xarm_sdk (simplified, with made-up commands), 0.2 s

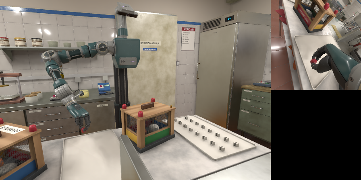R 399 -331 63, 1 0 -100, 71 71 0, 15, tips 15 30 124, 24 59 126, 6 61 125, -10 40 60, -21 40 55. Base. Camera 1166 -285 406, -93 31 -19, 32 95 -2
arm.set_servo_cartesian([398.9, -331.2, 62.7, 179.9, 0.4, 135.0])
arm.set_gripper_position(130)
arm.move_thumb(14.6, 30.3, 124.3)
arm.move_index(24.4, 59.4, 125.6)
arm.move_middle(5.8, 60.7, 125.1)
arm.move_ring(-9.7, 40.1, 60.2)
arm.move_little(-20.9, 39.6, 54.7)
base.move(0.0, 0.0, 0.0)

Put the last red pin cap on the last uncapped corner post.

arm.set_servo_cartesian([399.3, -330.9, 70.7, 179.9, 0.3, 135.0])
arm.set_gripper_position(1)
arm.move_thumb(16.6, 41.9, 121.3)
arm.move_index(23.1, 53.0, 123.6)
arm.move_middle(5.6, 56.2, 123.3)
arm.move_ring(-9.7, 40.6, 57.5)
arm.move_little(-20.9, 40.0, 52.7)
